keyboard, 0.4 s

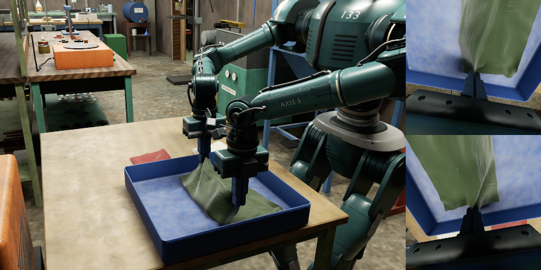R 10 444 941, 0 100 1, -92 1 -40, 2. L 89 442 718, 0 100 -1, 93 1 38, 2. Base. Camera 518, 1 37 93, 100 -2 0

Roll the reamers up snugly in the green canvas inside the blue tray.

R> d6 f2 w3 L> d4 f3 w1
